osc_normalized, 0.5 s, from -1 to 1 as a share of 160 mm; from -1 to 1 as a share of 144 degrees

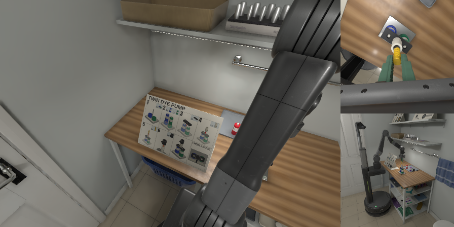R 476 -148 236, 0 0 -100, 65 -76 0, 14. Base. Head 29 43. Camera -96 39 781, 64 35 -68, 48 -88 0

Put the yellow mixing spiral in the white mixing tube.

[0.004, 0.005, -0.156, 0.000, 0.000, 0.000, 1.00, 0.000, 0.000, 0.000, 0.000, 0.000]
